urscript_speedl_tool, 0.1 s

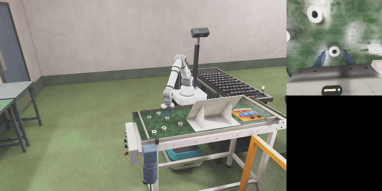R 191 890 1518, -1 100 0, 96 1 29, 57. Base. Camera 932, -1 41 91, 100 3 0

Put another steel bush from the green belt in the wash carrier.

speedl(in_tool([0.001, 0.001, 0.055, 0.00, 0.00, 0.00]), a=5)
rq_move(123)
set_base([0.000, 0.000, 0.00])
